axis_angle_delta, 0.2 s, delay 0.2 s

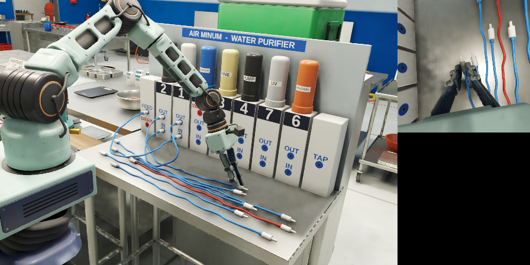R 548 -219 24, 7 -42 -90, -99 -16 0, 14. Base. Camera -316 -682 563, 76 55 -36, 60 -80 5

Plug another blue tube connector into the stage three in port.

position: 0.0 0.0 1.0; rotation: 0.00 -0.01 1.00 2.0; gripper: 0.0
base: 0.0 0.0 0.0
